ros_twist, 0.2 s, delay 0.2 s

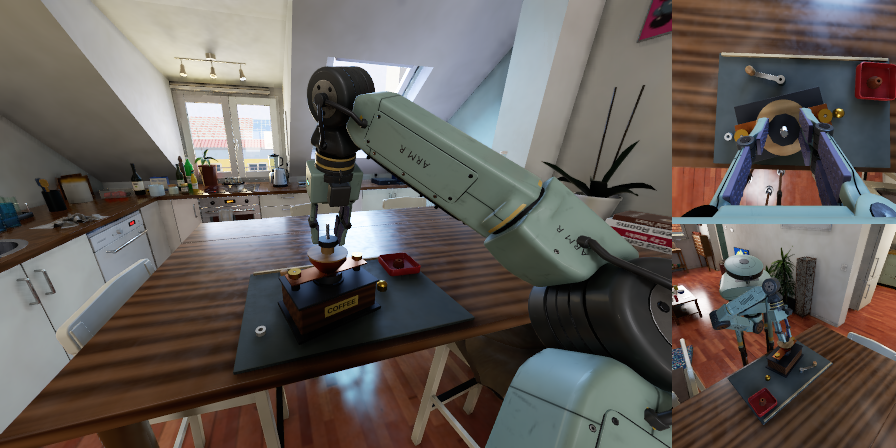R 655 132 186, 33 18 -93, 49 -87 1, 38. Base. Head 13 19. Camera 247 21 352, 92 21 -32, 22 -97 0

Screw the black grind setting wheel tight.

twist: {linear: {x: -0.004, y: -0.001, z: -0.001}, angular: {x: -0.01, y: -0.01, z: -0.03}}
gripper: {position: 0.049}
cmd_vel: {linear: {x: 0.000, y: 0.000}, angular: {z: 0.00}}
head: {pan: 0.00, tilt: 0.00}
